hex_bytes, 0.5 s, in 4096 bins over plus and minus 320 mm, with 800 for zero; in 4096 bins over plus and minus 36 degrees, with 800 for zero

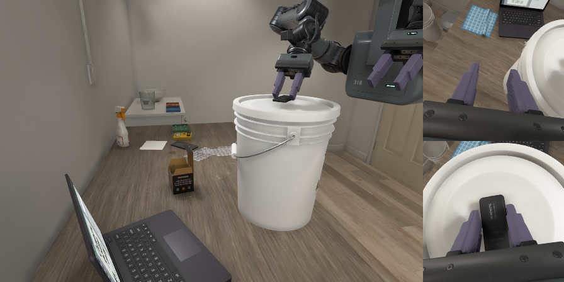R 209 106 706, -37 78 -51, -81 0 59, 39. L 378 54 540, -60 74 -31, -46 0 89, 44. Base. Camera 489, 0 33 94, 100 0 0

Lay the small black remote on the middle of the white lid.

7BE7F18638008008005C7800800800800800800888800800800
